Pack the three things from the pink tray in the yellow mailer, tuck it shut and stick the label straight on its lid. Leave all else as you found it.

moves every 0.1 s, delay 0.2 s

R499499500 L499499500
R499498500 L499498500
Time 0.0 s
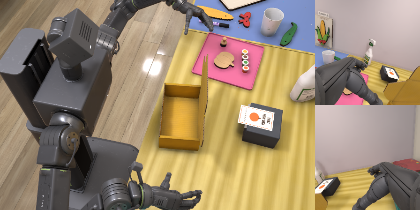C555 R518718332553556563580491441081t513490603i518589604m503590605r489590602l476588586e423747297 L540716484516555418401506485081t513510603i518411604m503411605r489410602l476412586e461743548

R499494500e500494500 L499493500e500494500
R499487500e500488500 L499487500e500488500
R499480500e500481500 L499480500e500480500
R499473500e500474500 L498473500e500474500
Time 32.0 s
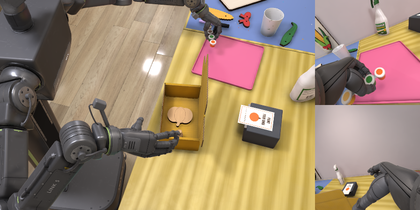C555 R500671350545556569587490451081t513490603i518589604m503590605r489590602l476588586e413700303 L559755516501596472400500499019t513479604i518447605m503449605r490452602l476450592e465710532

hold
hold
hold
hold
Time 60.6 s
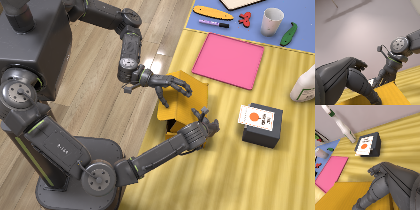C555 R542744404488544589582555484081t513489603i517589604m503589605r490590602l477589585e458716336 L518727410559563449427568500081t513507602i518411604m503411605r490410602l477413586e469727507

L510507499
Rl496497502 L510508499500499499500
L511508499
R497503501500501500500l495497503 L510508499t499494502
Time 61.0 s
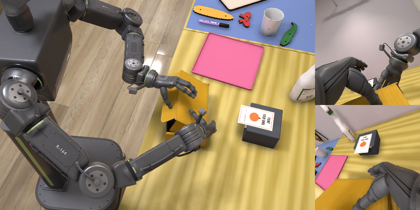C555 R540745404488543589582555484081t513489603i517589604m503589605r491591602l480590584e457716335 L522728409559563449427568500081t513512601i518411604m503411605r490410602l477413586e470727506

R496504501499500496500l494496503 L506510499t497494502
R494505501497499492500 L501513499t498493502
R492506502496498489500l493495503 L497518500t501494502
R490506503496498487500l492496503 L494519500t498493502
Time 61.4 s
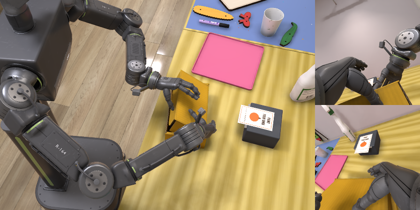C555 R540745404489545589584553484081t513490603i517589604m503589605r491591602l480589584e457716334 L524730409559563449426568499081t513513601i518411604m503411605r490410602l477413586e470727506

R490507503496498487500 L492516501t499493502
R491507503496499487500 L487508501t497493502
R491509502495499484500l491495503 L480494502
R491511502494499482500 L477486508t499497502i500508501m500504500r500505500l500504502
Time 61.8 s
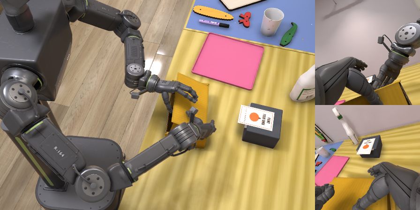C555 R538746404493551586590540484081t513490603i517589604m503589605r490590602l479589585e454717333 L522735409559563449426568500081t513513601i518411604m503411605r490410602l477413586e468729506

R491512503494499479500 L480483520500500498500t501499502i500514501m500510500r500511500l500508504
R493512503494499480500t495503501l493498501 L488487535501503498500i500514501m500512500r500513500l500510505
R494511503495499482500t493504501 L499493548501510501500t501502500i500512500m500512500r500513500l500512503
R495506502496499486500 L507498556502516504500i500512500m500512500r500513500l500511501
